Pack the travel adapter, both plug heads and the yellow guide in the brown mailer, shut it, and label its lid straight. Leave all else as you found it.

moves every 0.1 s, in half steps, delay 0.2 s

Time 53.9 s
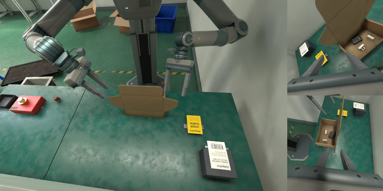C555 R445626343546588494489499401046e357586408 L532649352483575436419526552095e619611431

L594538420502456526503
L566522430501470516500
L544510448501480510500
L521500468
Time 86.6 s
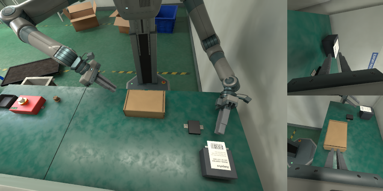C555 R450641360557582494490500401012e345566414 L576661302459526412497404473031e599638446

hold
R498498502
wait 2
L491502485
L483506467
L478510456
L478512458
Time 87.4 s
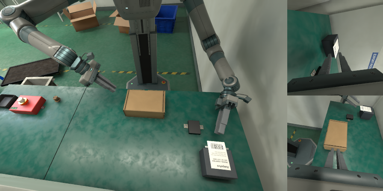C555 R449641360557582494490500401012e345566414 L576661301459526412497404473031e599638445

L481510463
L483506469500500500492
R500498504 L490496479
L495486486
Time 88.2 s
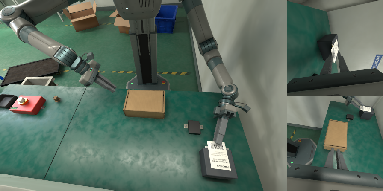C555 R449642360557582494490500401012e345566414 L571663290459526412497404473023e592637434

hold
hold
hold
hold
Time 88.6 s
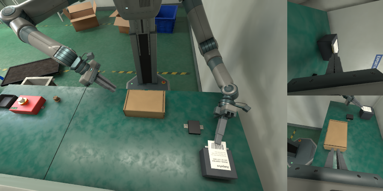C555 R449642360557582494490500401012e345566414 L571663290459526413497404473000e592637434

hold
L499480506
L499460512
L500434524
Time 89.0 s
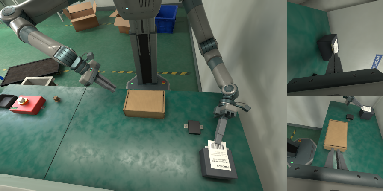C555 R449642360557582494490500401012e345566414 L571662290459526413497404473000e592637434

L497418536
L469420555
L436432574496502500500
L403452588
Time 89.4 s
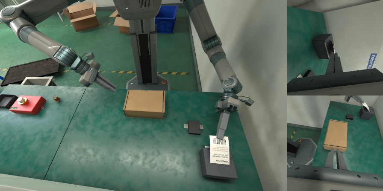C555 R449642360557582494490500401012e345566414 L571652294460526412497404473000e598635438

L388464596494500503500
L380474599492500503500
L380482601492500503500
L382486600492500501500
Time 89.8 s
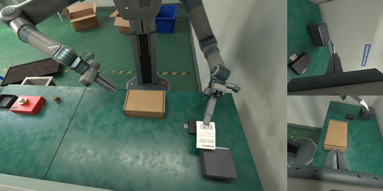C555 R449642360557582494490500401012e345566414 L555644309459525412497403474000e597641449

L386492596494500501500
L403496583494500501500
L420498569
L429502562496502502500
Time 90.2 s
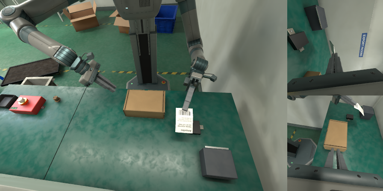C555 R449642360557582494490500401012e345566414 L535642325459521411497402478000e581652463

L427504564496502502500
L412510578494502501500
L397514591494500501500
L386518600494500501500
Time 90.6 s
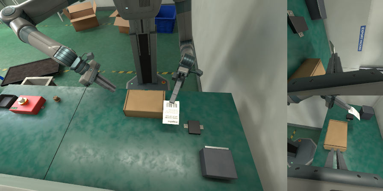C555 R449642360557582494490500401012e345566414 L523643335459519411498402480000e569657474

L386518600494500501500
L393520591494500501500
L408522580494500501500
L431518562
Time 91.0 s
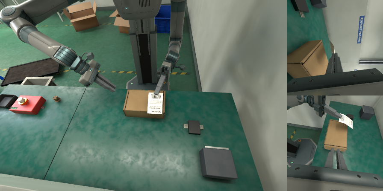C555 R449642360557582494490500401012e345566414 L503646353459516410498401484000e551660490

L452514546496502502500
L472508526
hold
hold
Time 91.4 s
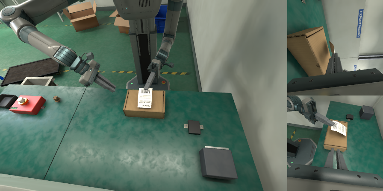C555 R449642360557582494490500401012e345566414 L491649363459513410498401486000e540658503

hold
hold
hold
hold
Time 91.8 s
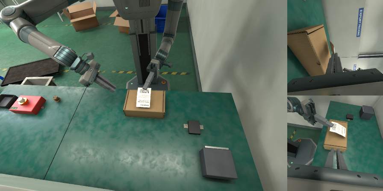C555 R449642360557582494490500401012e345566414 L490650363458513410499401486000e540658505

hold
L504500502
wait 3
L502514502502498500500
L502528504506498499500
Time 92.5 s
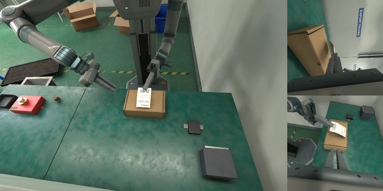C555 R449642360557582494490500401012e345566414 L490650363458513410499401486000e540658505

L503538506518500498500
L503536510532500495500
L503532510540500495500
L503528510542500494500
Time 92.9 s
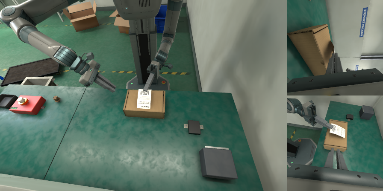C555 R449642360557582494490500401012e345566414 L490655364459519411498402480000e539657505

L502516506530500497500
L504504504516500499513
L504496500
L502494500
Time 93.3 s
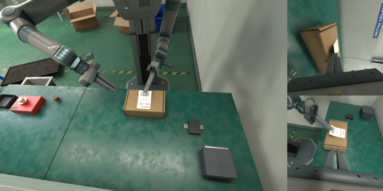C555 R449642360557582494490500401012e345566414 L490659365459538417496408460000e530657502

L502494500
hold
hold
hold
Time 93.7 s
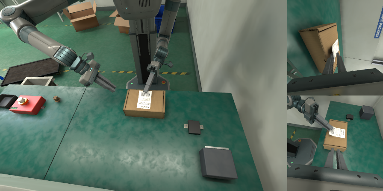C555 R449642360557582494490500401012e345566414 L490659365459539417495409459013e529657501

hold
L509492515e511500509
L518484529e518500519
L537472537e530500524
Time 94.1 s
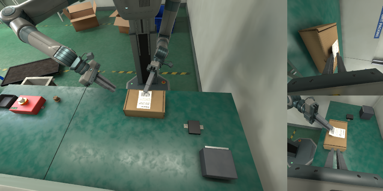C555 R449642360557582494490500401012e345566414 L490658365459539417495409459013e528657501

R510500501 L555460533500498502505e538502517
R542508496 L580452519502494506500e542504500
R582520491 L597452502507488513508e539506485
R613528488 L597462488510482521500
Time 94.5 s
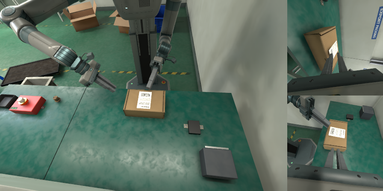C555 R450642360557582494490500401012e345566414 L496654370460539417496409459018e533657505

R627532485 L591474480514476527509
R631532487500502500500e600526423 L583484479514472529500
R630534489e606526427 L577486479515470531508
R623538488 L574488478515470531500
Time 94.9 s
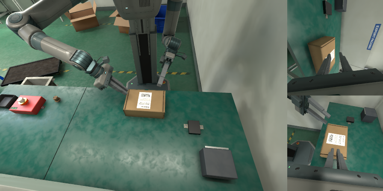C555 R468647357557582494490500401012e356570404 L512648368464540416512412454035e537658502

R611544489 L574490478517470531509
R576552494 L576490477517472531500
R540556497 L574490478517472531508
R512548501 L573490480515472531500e504504448
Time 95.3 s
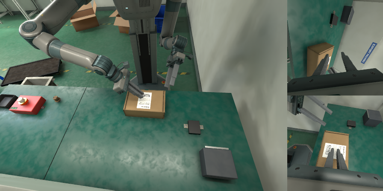C555 R488654355557582494489500401012e373575392 L525646364471542414536421450052e532658496

R502536502 L565492482514474527500e520506454
R498520502 L547494488510480519500e525504468
R500506502500500500518
R500496502
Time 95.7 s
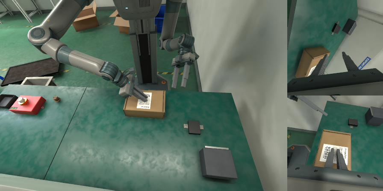C555 R491662355557582494489500401012e378580391 L537645360477545414556434450060e532659488

R500486502500500502540
R500484500500500500536
hold
hold
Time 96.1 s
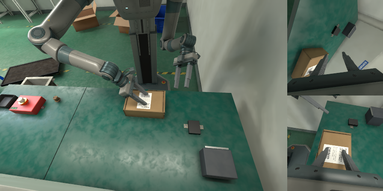C555 R491661355557582494489500401058e378581391 L539645360479546414560436451060e534660486

R500498504
R500508502
R500518502
R500518502
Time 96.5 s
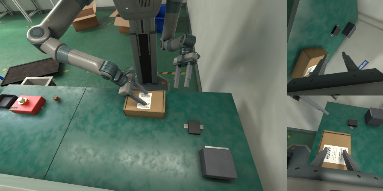C555 R491660355557582494489500401066e378580391 L539644359479546414560436452060e533660487

hold
R500508504500500502500
hold
hold
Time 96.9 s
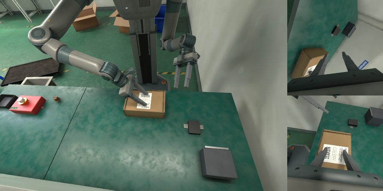C555 R491662355558581493489499401065e378581391 L539644360479545414560436452060e533659487

hold
hold
R494480504e494482499
R483456509502500500506e478466502
R452438520
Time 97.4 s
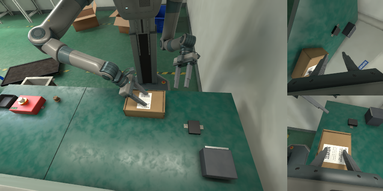C555 R491662355557582493489499401065e378581391 L539644359479545414560436452060e533659487

R421440535500500500505
R399446545
R391450545502500500505
R391454545
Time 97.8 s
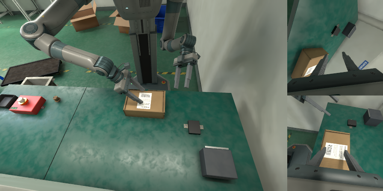C555 R485654357557582493489499401076e371575394 L539645359479546414560436451060e533660487

R391454543502500500505e408462572
R391454543
R393454545500498500504
R405458542
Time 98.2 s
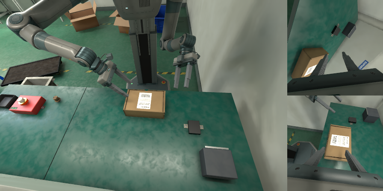C555 R466646364557582493488500401086e354569406 L539644359479546414560436451060e533660487

R421464535 L502498502
R450476522
R477488512
hold
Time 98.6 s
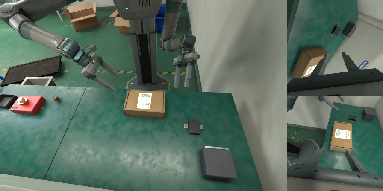C555 R448639371558581493489499401090e340564420 L539644360479545414560436452060e533660486

hold
hold
hold
hold
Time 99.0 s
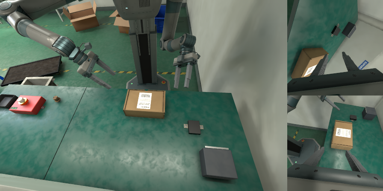C555 R445638372558582494489500401090e338563423 L539645359479546414560436451060e534660486

hold
R504498502
hold
hold
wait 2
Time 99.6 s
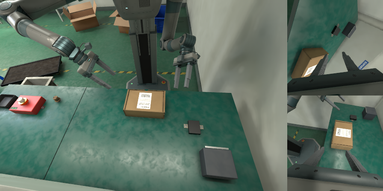C555 R445638372557582494489500401090e338563422 L539644359479546414560436452060e533660486

hold
hold
hold
hold
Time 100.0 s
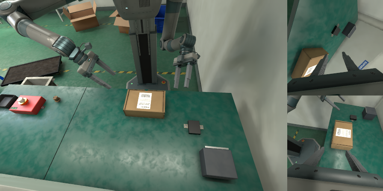C555 R445638372557582494489500401090e338563422 L539644359479546414560436452060e533660486

hold
hold
hold
hold
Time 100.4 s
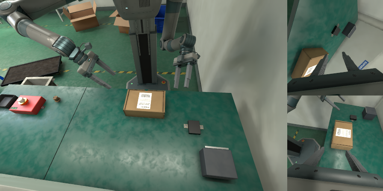C555 R445638372557582494489500401090e338563422 L539644359479546414560436452060e533660486

done
